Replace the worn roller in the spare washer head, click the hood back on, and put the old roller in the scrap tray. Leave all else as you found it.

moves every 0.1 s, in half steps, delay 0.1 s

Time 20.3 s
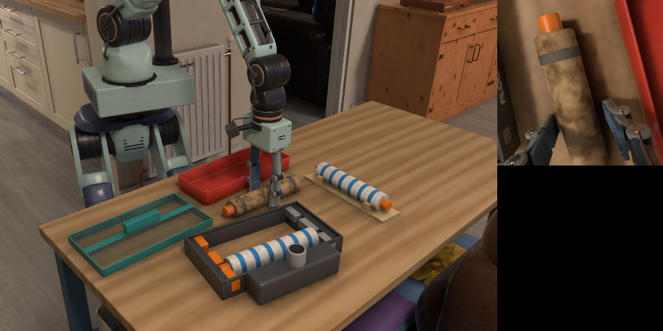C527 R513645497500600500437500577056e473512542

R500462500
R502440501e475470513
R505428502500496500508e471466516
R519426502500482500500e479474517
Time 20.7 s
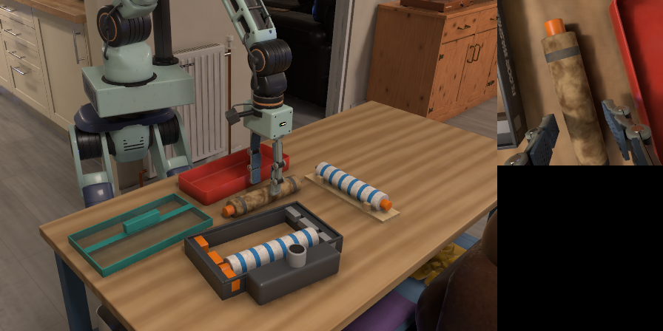C527 R513638497500600500437500577056e470508544

R537434505500466500500
R553458508502454501500
R563482510502444501500
R568498510500440500500
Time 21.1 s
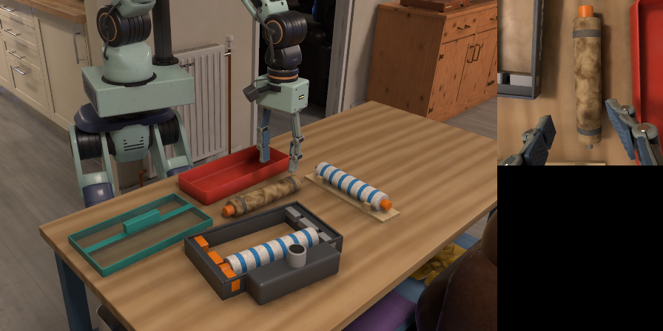C527 R522624499500600500418500557064e467504547

R571500512500440500500
R570500511500440500500
R570502511500440500500
R568500510498440499500
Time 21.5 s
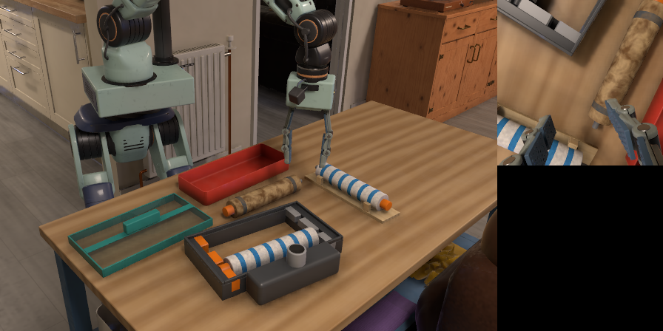C527 R537624501500600500401499514064e473510544

R569500513499440497500
R569500513501440498500
R568502510500442500500
R564504508500444500500
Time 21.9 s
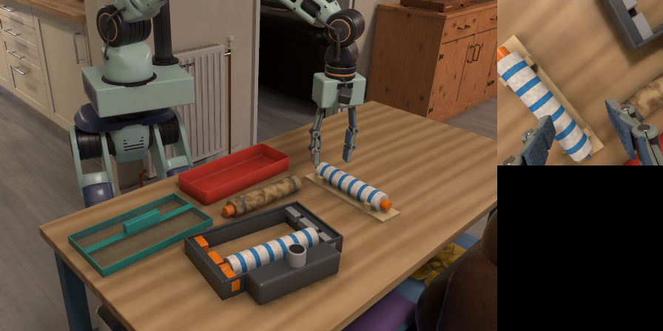C527 R552624504500600500405500469064e479519542

R559508510500450500500
R541520507499464497500
R520528504499484497500
R506520501
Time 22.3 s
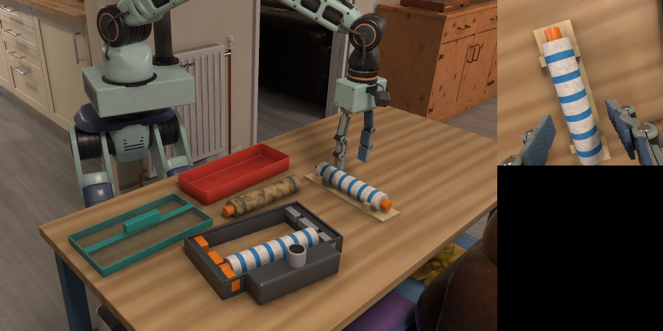C527 R563627506500600500419500441064e486529540

R503506499500498500500
hold
hold
R501514503
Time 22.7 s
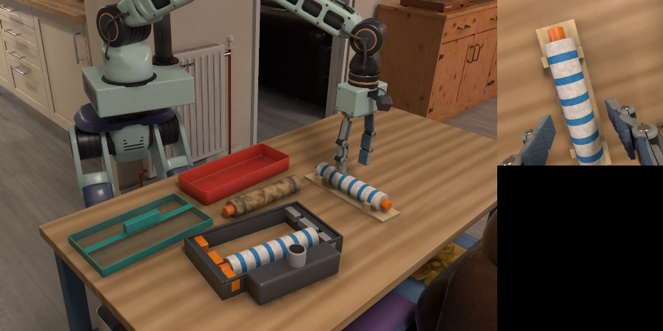C527 R563628506500600500420500440064e487531540

R502528505
R504538506
R505538504
R501536503
